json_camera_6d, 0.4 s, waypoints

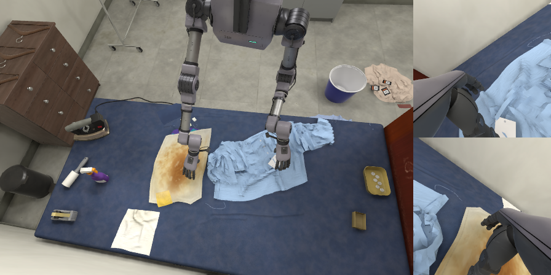R -70 197 1398, 8 42 90, -33 87 -37, 96, tips 15 -12 123, 26 105 124, 5 106 125, -16 106 122, -40 102 103. L 406 130 1307, 8 42 90, -2 -91 42, 90, tips 15 6 124, 25 -98 126, 5 -100 125, -16 -100 122, -38 -95 106. Base. Camera 1418, -8 -42 -90
{"right": {"position": [-0.070, 0.197, 1.398], "rotation": [0.940, 0.270, -0.209, -0.332, 0.866, -0.375], "gripper": 0.096, "thumb": [0.015, -0.012, 0.123], "index": [0.026, 0.105, 0.124], "middle": [0.005, 0.106, 0.125], "ring": [-0.016, 0.106, 0.122], "little": [-0.040, 0.102, 0.103]}, "left": {"position": [0.406, 0.130, 1.307], "rotation": [-0.997, 0.048, 0.062, -0.018, -0.907, 0.421], "gripper": 0.090, "thumb": [0.015, 0.006, 0.124], "index": [0.025, -0.098, 0.126], "middle": [0.005, -0.100, 0.125], "ring": [-0.016, -0.100, 0.122], "little": [-0.038, -0.095, 0.106]}, "base": [0.000, 0.000, 0.000]}

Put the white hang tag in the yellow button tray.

{"right": {"position": [-0.070, 0.197, 1.398], "rotation": [0.940, 0.270, -0.210, -0.332, 0.865, -0.375], "gripper": 0.096, "thumb": [0.015, -0.012, 0.123], "index": [0.026, 0.105, 0.124], "middle": [0.005, 0.106, 0.125], "ring": [-0.016, 0.106, 0.122], "little": [-0.040, 0.102, 0.103]}, "left": {"position": [0.430, 0.136, 1.366], "rotation": [-0.882, 0.452, -0.131, -0.463, -0.784, 0.414], "gripper": 0.083, "thumb": [0.015, -0.001, 0.125], "index": [0.025, -0.097, 0.126], "middle": [0.005, -0.098, 0.125], "ring": [-0.015, -0.096, 0.122], "little": [-0.038, -0.095, 0.107]}, "base": [0.000, 0.000, 0.000]}
